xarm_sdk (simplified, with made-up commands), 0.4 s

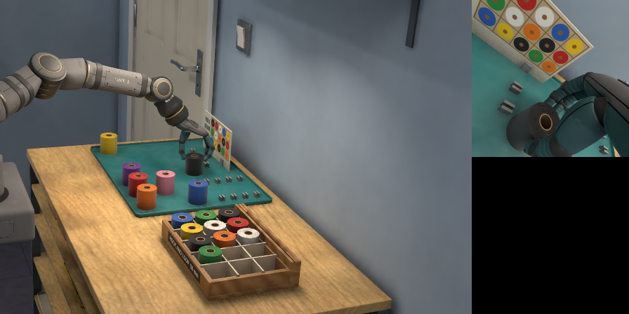R 652 226 54, 0 0 -100, 97 -25 0, 45, tips 12 10 104, 18 68 105, 3 68 105. Base. Camera -61 -1634 803, 38 85 -35, 92 -39 7
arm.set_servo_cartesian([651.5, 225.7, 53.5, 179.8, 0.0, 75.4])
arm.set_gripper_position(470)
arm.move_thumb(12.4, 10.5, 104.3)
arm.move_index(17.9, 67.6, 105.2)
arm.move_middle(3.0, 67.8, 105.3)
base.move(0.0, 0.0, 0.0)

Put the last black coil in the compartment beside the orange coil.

arm.set_servo_cartesian([651.3, 225.5, 52.8, 179.9, 0.1, 75.6])
arm.set_gripper_position(292)
arm.move_thumb(13.4, 23.9, 102.8)
arm.move_index(17.6, 59.1, 104.2)
arm.move_middle(3.6, 63.7, 104.5)
base.move(0.0, 0.1, 0.0)
